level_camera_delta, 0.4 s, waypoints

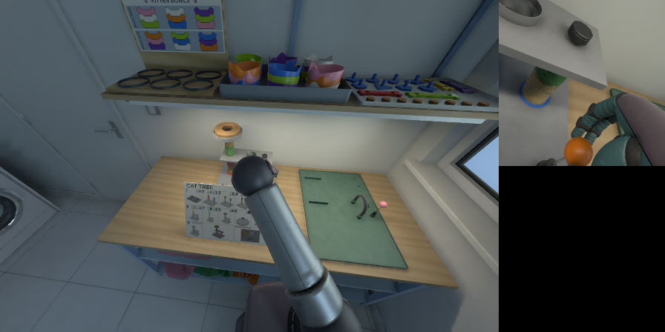R 102 718 648, 0 100 2, 53 -1 85, 26, tips 14 27 124, 24 67 125, 6 68 125, -10 43 56, -22 42 51. Base. Camera 864, 0 69 73, 100 0 0

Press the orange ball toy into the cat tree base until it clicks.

R501510498501500500486t503530488i497485495m499484494r500500500l501499501 B500501500
